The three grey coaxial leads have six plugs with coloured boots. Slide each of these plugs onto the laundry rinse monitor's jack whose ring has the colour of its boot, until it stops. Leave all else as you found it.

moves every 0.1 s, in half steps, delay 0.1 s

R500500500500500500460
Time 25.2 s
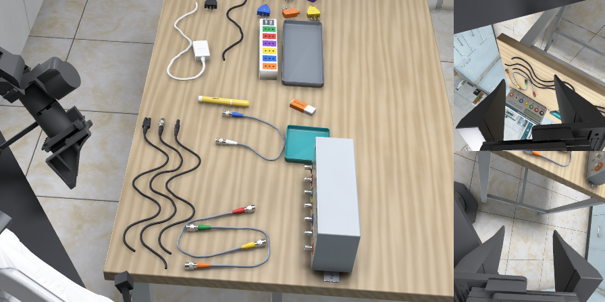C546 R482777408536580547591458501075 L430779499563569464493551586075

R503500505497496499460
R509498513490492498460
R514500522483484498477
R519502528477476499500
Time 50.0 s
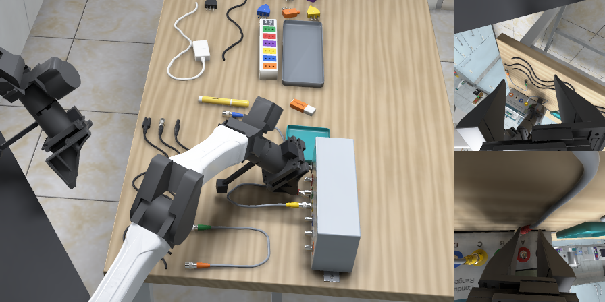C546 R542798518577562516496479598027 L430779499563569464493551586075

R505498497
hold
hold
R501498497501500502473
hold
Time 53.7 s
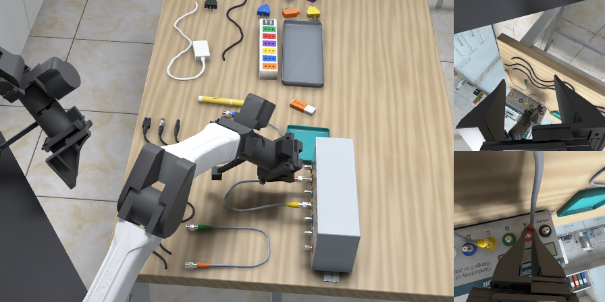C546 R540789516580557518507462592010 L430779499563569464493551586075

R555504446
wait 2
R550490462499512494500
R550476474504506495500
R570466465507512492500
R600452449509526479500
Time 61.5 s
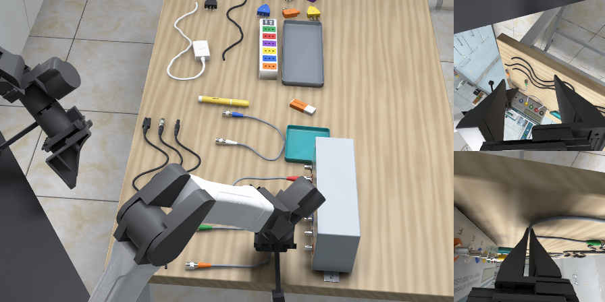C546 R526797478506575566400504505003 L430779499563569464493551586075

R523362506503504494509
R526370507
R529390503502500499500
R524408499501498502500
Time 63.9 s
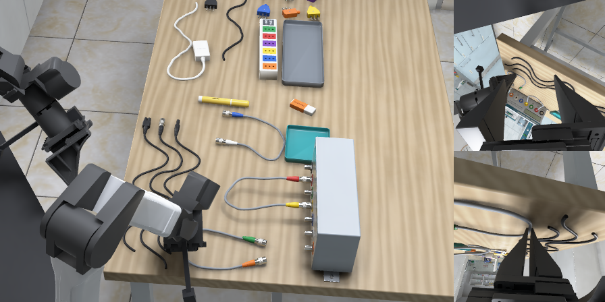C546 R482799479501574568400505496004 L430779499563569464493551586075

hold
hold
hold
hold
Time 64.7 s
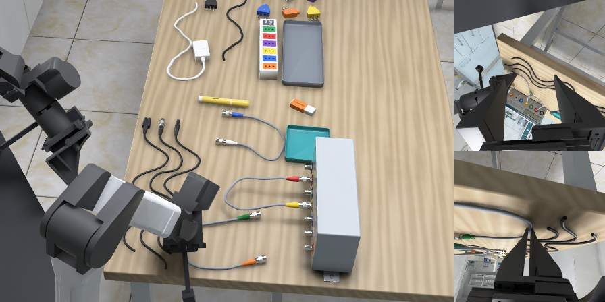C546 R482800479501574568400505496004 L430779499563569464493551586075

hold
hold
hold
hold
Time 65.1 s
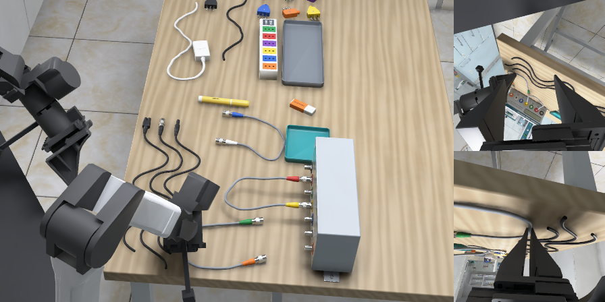C546 R482800479501574568400505496004 L430779499563569464493551586075

hold
hold
hold
hold
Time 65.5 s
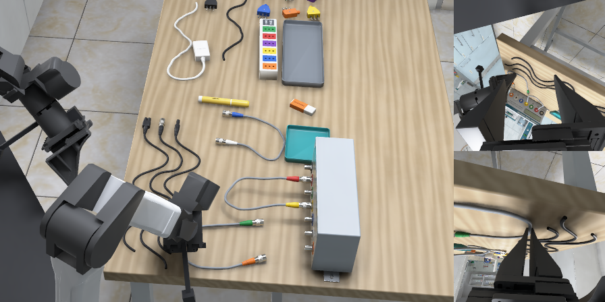C546 R482800479501574568400505496004 L430779499563569464493551586075

hold
hold
hold
hold
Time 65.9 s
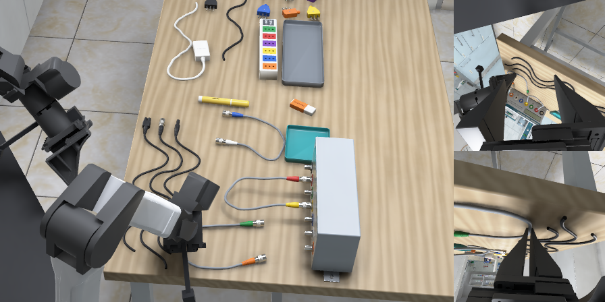C546 R482800479501574568400505496004 L430779499563569464493551586075

hold
hold
hold
hold
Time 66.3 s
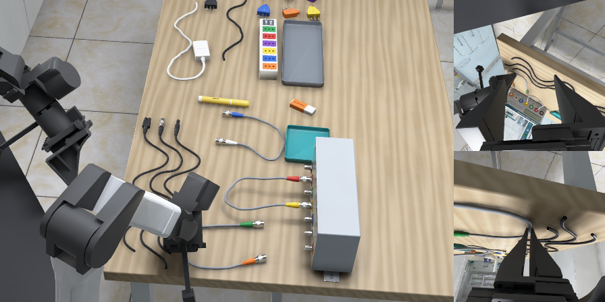C546 R482800479501574568400505496004 L430779499563569464493551586075

hold
hold
hold
hold
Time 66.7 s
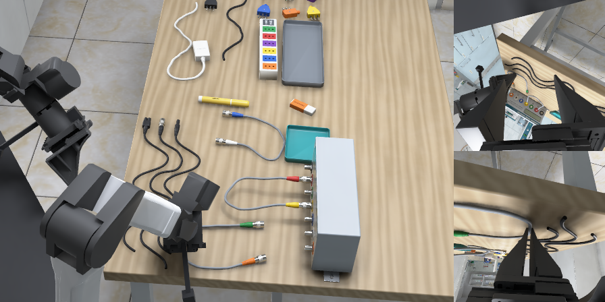C546 R482800479501574568400505496004 L430779499563569464493551586075

hold
hold
hold
hold
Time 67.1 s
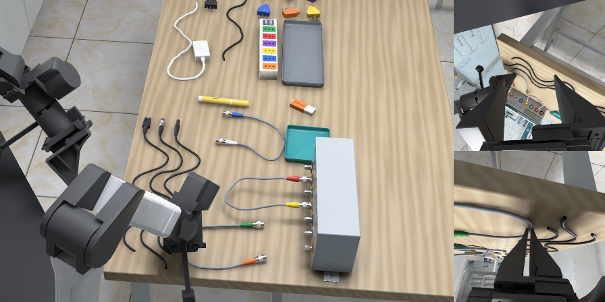C546 R482800479501574568400505496004 L430779499563569464493551586075

hold
hold
hold
hold
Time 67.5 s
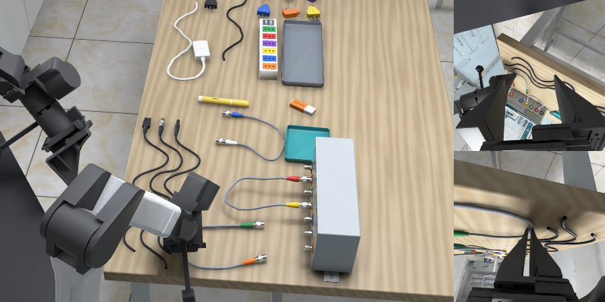C546 R482800479501574568400505496004 L430779499563569464493551586075

hold
hold
hold
hold
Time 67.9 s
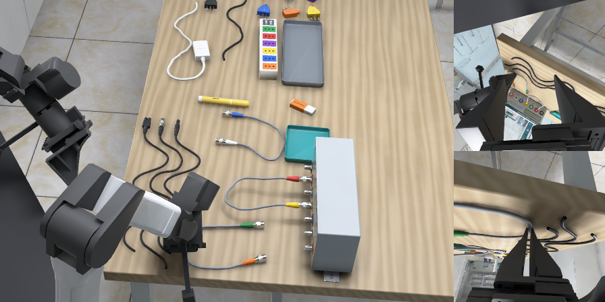C546 R482800479501574568400505496004 L430779499563569464493551586075

hold
R497506499498500501522
hold
hold
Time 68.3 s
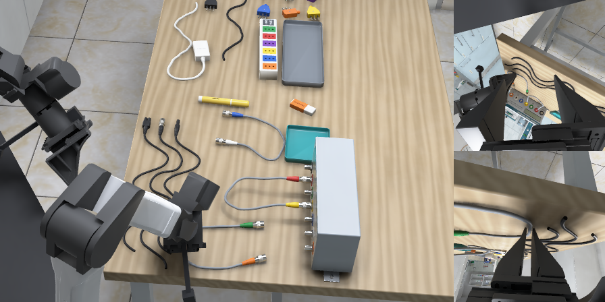C546 R482800479502574568400506496026 L430779499563569464493551586075

hold
R498492496499502503500
R504464495501506502500
R515448503504520500500
R538450516508546498500
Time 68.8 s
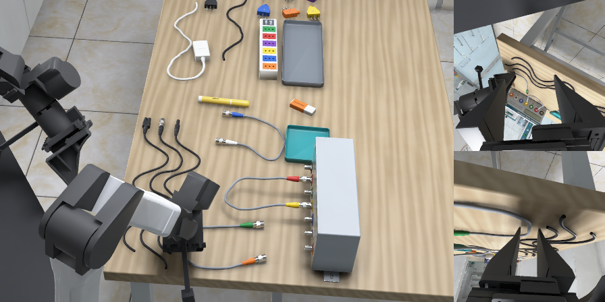C546 R483797478503574567400504499026 L430779499563569464493551586075

R556466525511566499500
R560476527512576501500
R559482530513576502500
R559488530510576502500
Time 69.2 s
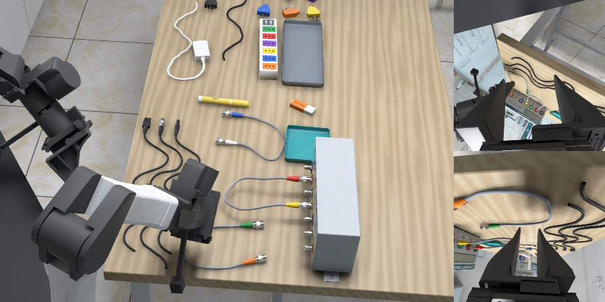C546 R494791482535570562412503547026 L430779499563569464493551586075

R561494529508576502500
R561496529507578501500
R560496527509576500500
R555496527508574498500
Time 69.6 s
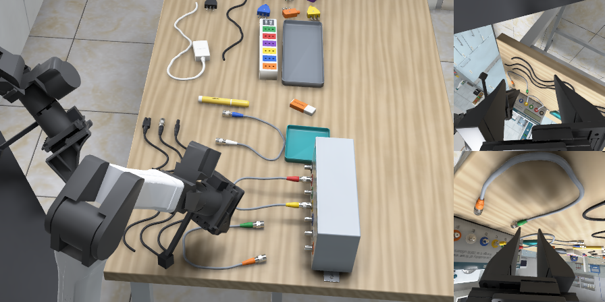C546 R504790487559568544440499580026 L430779499563569464493551586075

R550498526506568499500
R543502521504558498500
R532508513502544499500
R517520507502526499500
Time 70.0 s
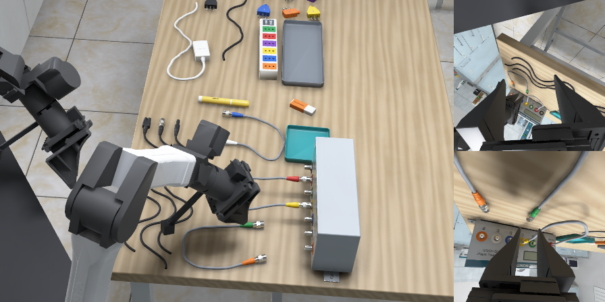C546 R513789491573566519479496598026 L430779499563569464493551586075

R505524504
R499518503
hold
hold
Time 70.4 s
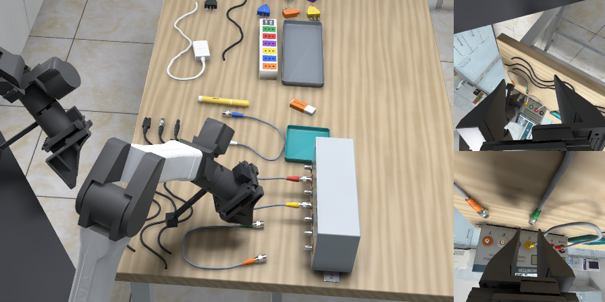C546 R515792492574566514486495599026 L430779499563569464493551586075

hold
R502512508
R507520512500500500500
R508528516
R507532514
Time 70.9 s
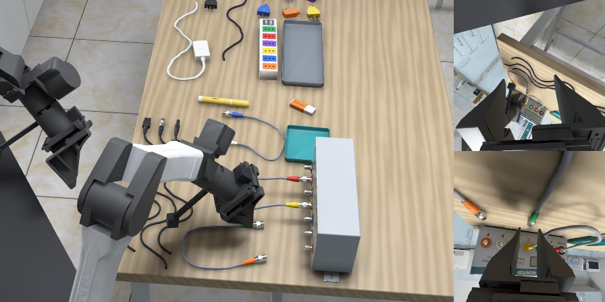C546 R516795493574566513487495599026 L430779499563569464493551586075

R506528511
R506522506
R504514503
hold
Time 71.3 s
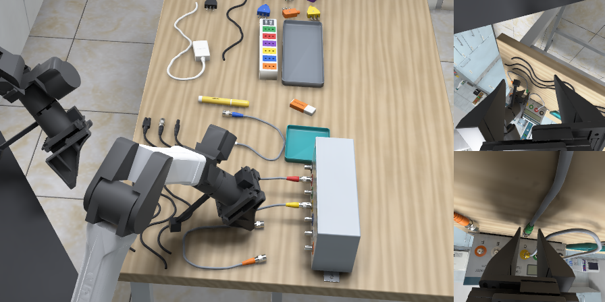C546 R517799494574565514486494599026 L430779499563569464493551586075

hold
R501508497498500501474
hold
R501508497
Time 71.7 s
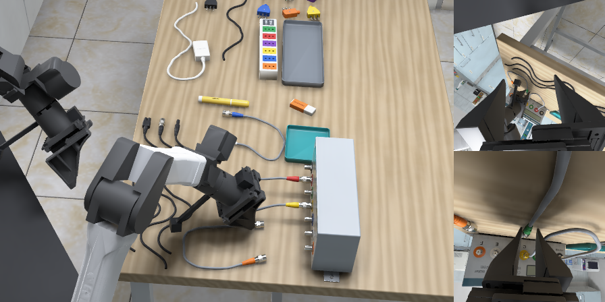C546 R517799494574565514486494599010 L430779499563569464493551586075

hold
R502506495
R492494489
R483476480
R482438483500500500500
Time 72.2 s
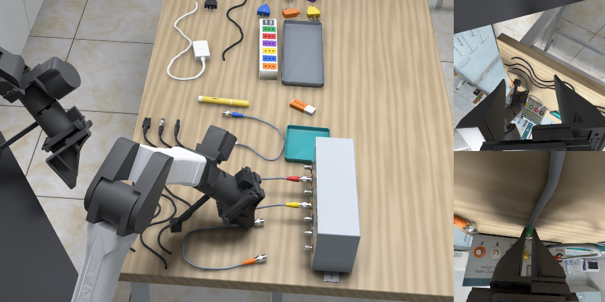C546 R515798493574566514486495599010 L430779499563569464493551586075

R492406498504500498500
R515414524510508502500
R534444548514514506500
R545472564518518509500
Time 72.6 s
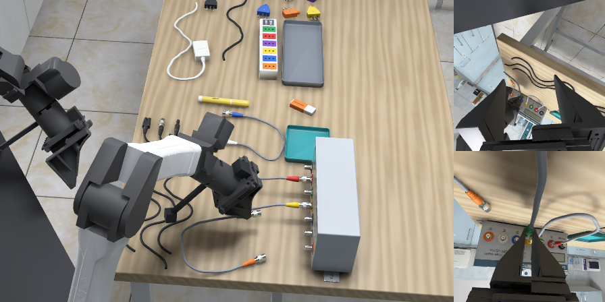C546 R516786494574566513489492599010 L430779499563569464493551586075

R552490561516520509500
R552498556516522509500
R548506552515520508500
R546524539512514505500
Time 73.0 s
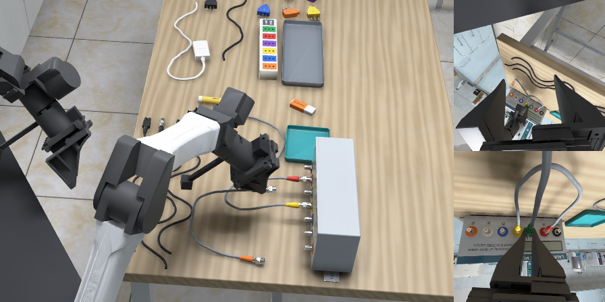C546 R525783506572569512502480598010 L430779499563569464493551586075

R542542523506508503500
R540536506
R533518498
R523502497
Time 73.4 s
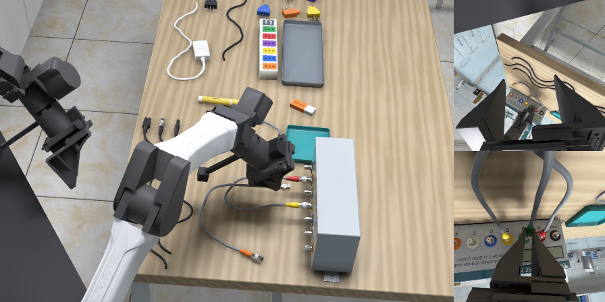C546 R533789509571570512507476597010 L430779499563569464493551586075

hold
hold
hold
R512504498
R522506495
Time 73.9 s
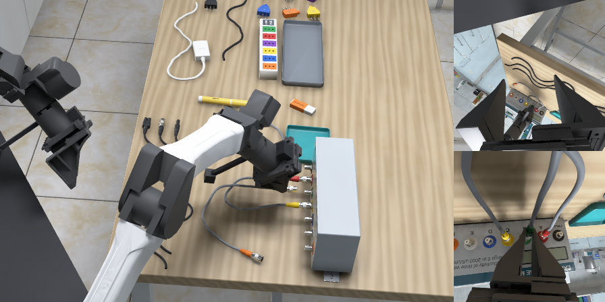C546 R534789509571569512508476597010 L430779499563569464493551586075

R526506493
R524502494
R530492493502504495500
R538484491503508489500
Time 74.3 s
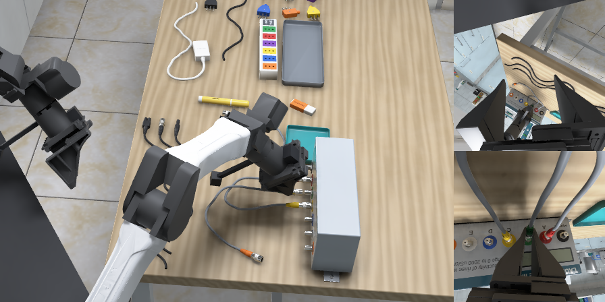C546 R539789507571570511508476597010 L430779499563569464493551586075

R534486491
R533488489502508490500
R531486490
hold
